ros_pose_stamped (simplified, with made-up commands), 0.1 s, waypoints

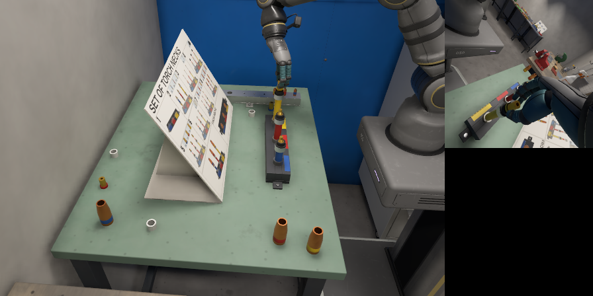R 421 -93 173, -1 0 -100, -22 98 0, 21, tips 13 22 105, 20 56 105, 5 56 105. Base. Camera 515 743 627, 6 -76 -64, -100 -8 0
pose: {position: {x: 0.4211, y: -0.0926, z: 0.1733}, orientation: {x: 0.109, y: -0.994, z: 0.001, w: 0.006}}
gripper: {position: 0.0210}
thumb: {thumb_x: 0.0128, thumb_y: 0.0225, thumb_z: 0.1047}
index: {index_x: 0.0199, index_y: 0.0559, index_z: 0.1053}
middle: {middle_x: 0.0055, middle_y: 0.0563, middle_z: 0.1055}
base: {forward: 0.0000, left: 0.0000, turn_left: 0.000}

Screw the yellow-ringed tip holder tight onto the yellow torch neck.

pose: {position: {x: 0.4209, y: -0.0929, z: 0.1723}, orientation: {x: 0.491, y: -0.871, z: 0.001, w: 0.001}}
gripper: {position: 0.0219}
thumb: {thumb_x: 0.0130, thumb_y: 0.0225, thumb_z: 0.1047}
index: {index_x: 0.0198, index_y: 0.0562, index_z: 0.1055}
middle: {middle_x: 0.0055, middle_y: 0.0567, middle_z: 0.1056}
base: {forward: 0.0000, left: -0.0009, turn_left: 0.000}
